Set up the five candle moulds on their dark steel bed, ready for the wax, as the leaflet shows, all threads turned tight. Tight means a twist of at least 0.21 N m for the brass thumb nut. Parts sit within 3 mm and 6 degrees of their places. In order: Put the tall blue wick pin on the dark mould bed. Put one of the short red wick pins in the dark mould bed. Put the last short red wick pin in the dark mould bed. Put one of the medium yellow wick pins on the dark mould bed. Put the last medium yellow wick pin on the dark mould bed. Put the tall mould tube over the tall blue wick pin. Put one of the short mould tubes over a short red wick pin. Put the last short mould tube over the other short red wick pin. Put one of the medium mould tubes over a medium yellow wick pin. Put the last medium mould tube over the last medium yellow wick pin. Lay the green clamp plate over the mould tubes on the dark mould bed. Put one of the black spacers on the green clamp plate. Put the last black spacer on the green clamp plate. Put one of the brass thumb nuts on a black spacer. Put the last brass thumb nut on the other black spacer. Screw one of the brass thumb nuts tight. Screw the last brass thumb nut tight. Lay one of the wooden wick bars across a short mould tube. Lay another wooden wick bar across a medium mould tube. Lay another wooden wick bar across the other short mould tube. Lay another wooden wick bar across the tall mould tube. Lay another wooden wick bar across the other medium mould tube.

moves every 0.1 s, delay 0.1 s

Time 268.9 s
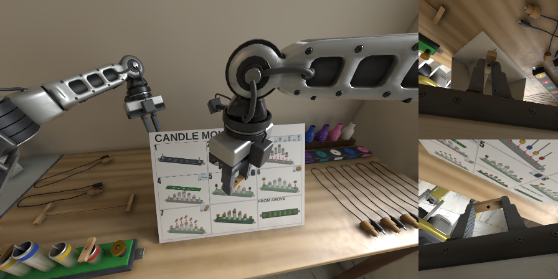C535 R514563299500600500572500569043e582506276 L457571352525592470575500566013e404532309

R500500500500499501500 B500500576
B500500578
R500500500500500500500 B500500580
B500500581
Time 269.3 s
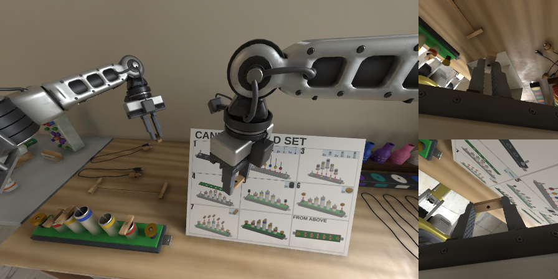C535 R514563299500600500572500570043e582506276 L457571352525592470575500566013e404532309

B500500580
B500500579
B500500577
B500500574
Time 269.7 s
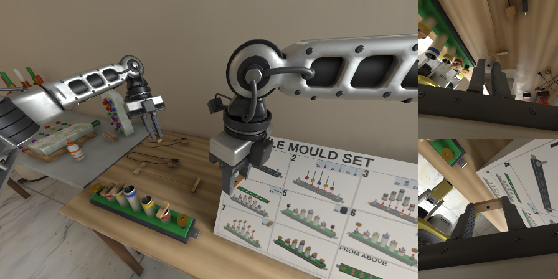C535 R514563299500600500572500570043e582506276 L457571352525592470575500566013e404532309

B500500570
B500500566
B500500561
B500500555
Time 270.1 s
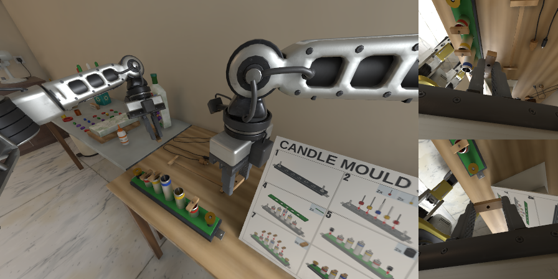C535 R514563299500600500572500570043e582506276 L457571352525592470575500566013e404532309

B500500548
B500500540
L501500500 B500500533
B500500525
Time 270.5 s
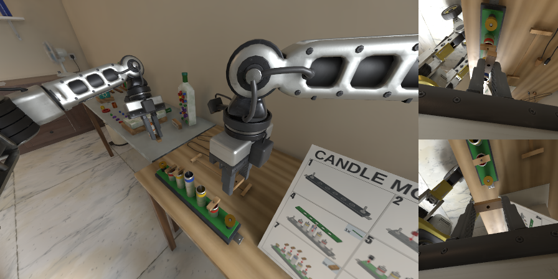C535 R514563299500600500572500570043e582506276 L457571352525592470575500566013e404532309

B500500517
R501500500 L501500501 B500500508
hold
L501500500
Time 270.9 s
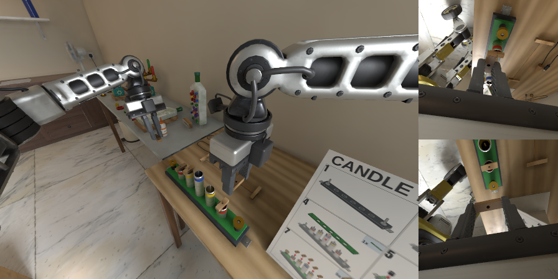C535 R514563299500600500572500570043e582506276 L457571353525592470575500566013e404532309

hold
hold
R499500501
R495503506
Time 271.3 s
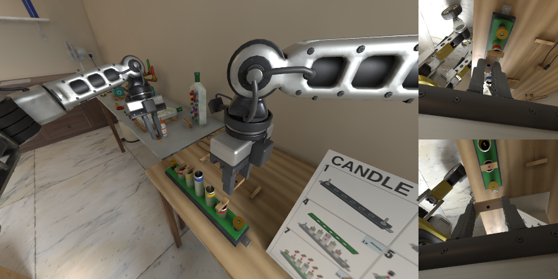C535 R514563299500600500572500570043e582506276 L457571353525592470575501566013e404532309

R490507513
R481513524
R474518533
R474523533
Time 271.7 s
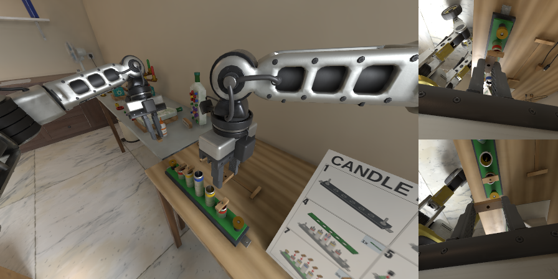C535 R508568307500600499572500570043e576509279 L457571353525592470575501566013e404532309

R479527527501501500500
R488525516
R496521506
R500512501
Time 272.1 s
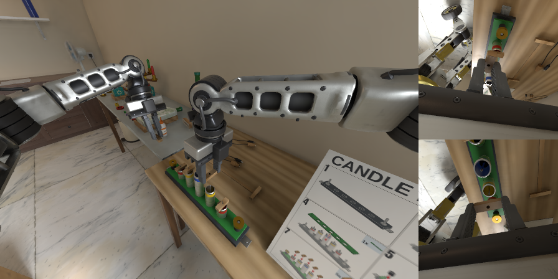C535 R500578317500600500572500569043e565516285 L457571353525592470575500566013e404532309

hold
hold
hold
R501506500
R501513500500499500500
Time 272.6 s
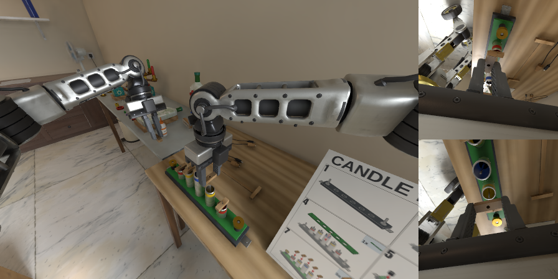C535 R500580317500600500572500569043e565517285 L457571353525592470575500566013e404532309

R501515500
R500513500
R500512500
R500511500
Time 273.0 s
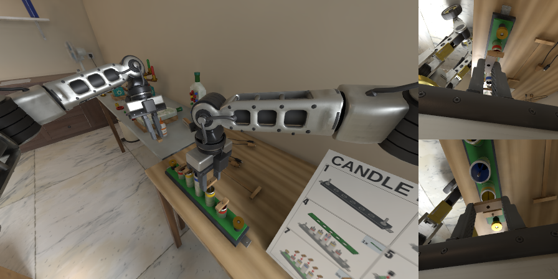C535 R501585317500600500572500570043e565520286 L457571353525592470575501566013e404532309

R500512499
R500512499
R500507500
hold
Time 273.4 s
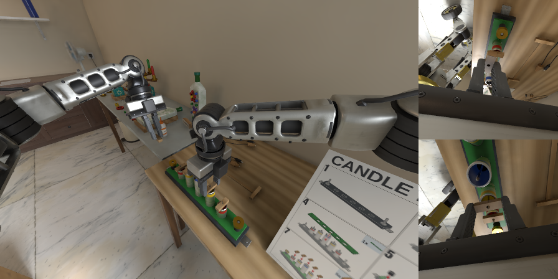C535 R501591317500600500572500570043e565523286 L457571353525592470575501566013e404532309

hold
R500501500500500500512
hold
hold
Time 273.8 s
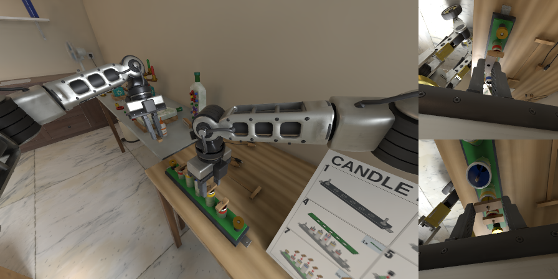C535 R501592317500600500572500570046e565523286 L457571353525592470575500566013e404532309

hold
R500496500
R500489500
R501477499 L503499497500504500500
R504465495 L509498492500511500500
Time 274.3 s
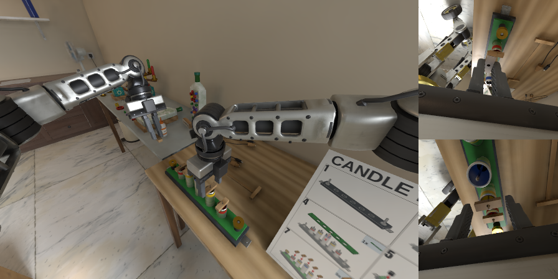C535 R501590317500600500572500570055e565522286 L457571353525592470575501566013e404532309

R511462486 L517497486500521500500
R519466476 L524496480500530500500
R525471469 L529495477500535500500e520488511
R526473466 L530495476500537500500e525476512
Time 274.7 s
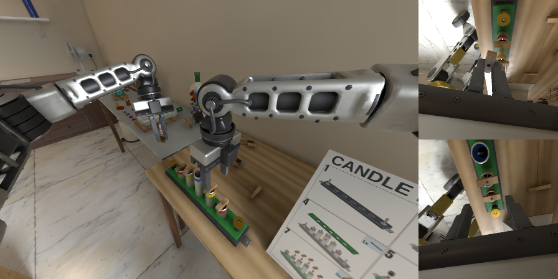C535 R505575311500600500572500570055e572513282 L464570347515592464592500540013e409532312

R526474466 L529495476500537500500e526474510
R527475466 L528495477500537500500e528474508
R526475466 L529494478500537500500e530473506
R525476467 L529495478500537500500e533476505
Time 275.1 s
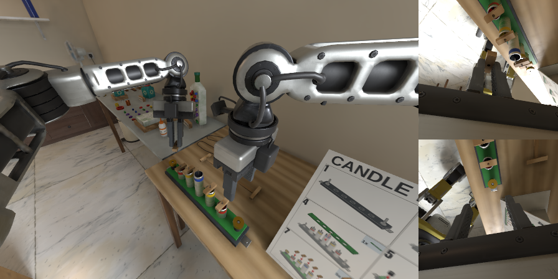C535 R517563296500600501572499570055e586506274 L477568336493592462599501484013e421521316

R521479473 L528499479500536499500e533480504
R514486481 L526506482500533499500e531486503
R508493490 L519513487500524500500e523496503
R503497496 L508517494499511500500e511504503
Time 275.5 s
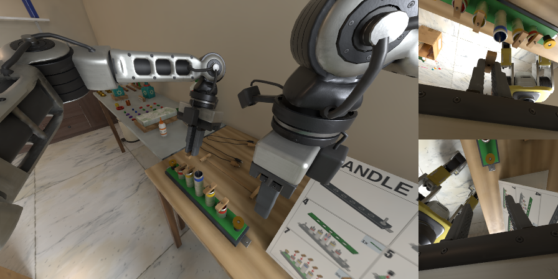C535 R526554284500600501572499570055e595502265 L489567327475592471576500435013e435512318

L501515499e502505502
Le499504501
hold
hold
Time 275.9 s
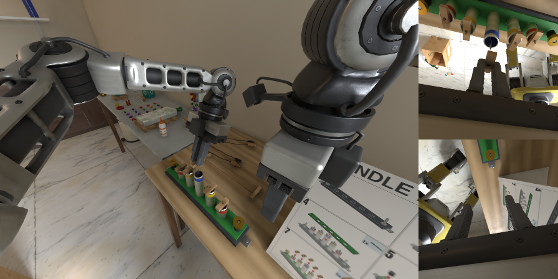C535 R527553283500600500572500570055e596502264 L491573325472592473569500428013e438514319

hold
L500507500
L500513500
L499515500
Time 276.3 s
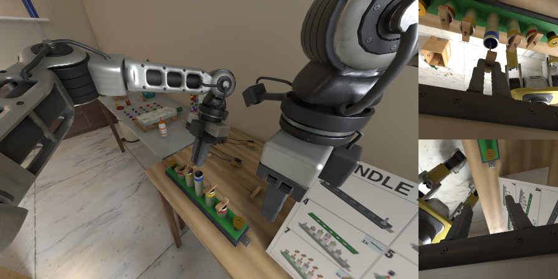C535 R526553283500600500572500570055e596501265 L491574325472592473569500428013e438514319

L499514500
L500512500
L500511500
L500512500
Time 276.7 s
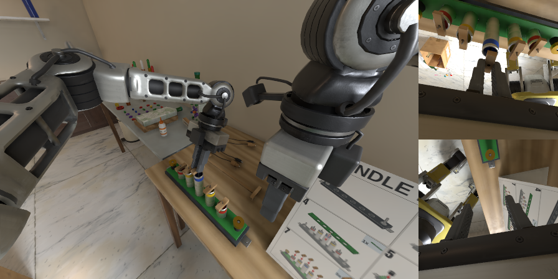C535 R526553283500600500572500570055e596501265 L491581325472592473569500428013e438517320

L500512500
L500508500
hold
hold
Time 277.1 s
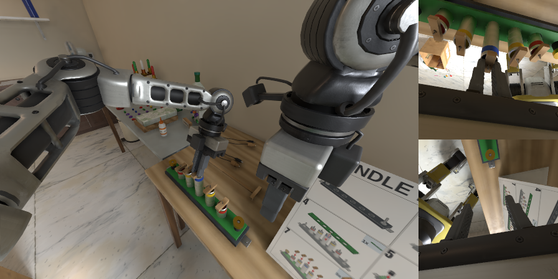C535 R526553283500600500572500570055e596502265 L491584325472592473569500428013e438519321

L500501501501501500512
hold
L500501500500500500500
hold
L500495500
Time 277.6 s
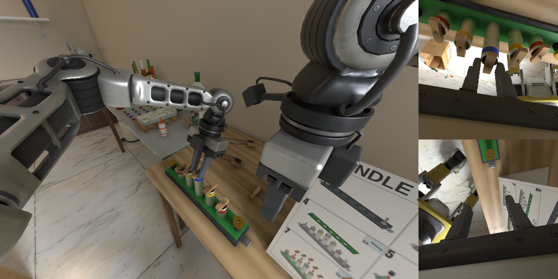C535 R526553283500600500572500570055e596501264 L491585325471592473569500427025e438519321

L500487501
L495476501
L486467502
R500500500 L472469503
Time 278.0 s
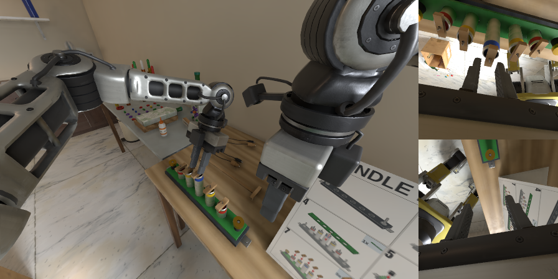C535 R526553283500600500572500570055e596501264 L490579325472592473569500428025e437517320

L457481505
L449491506e458494485
L448495507e461491482
L457495505e469494484
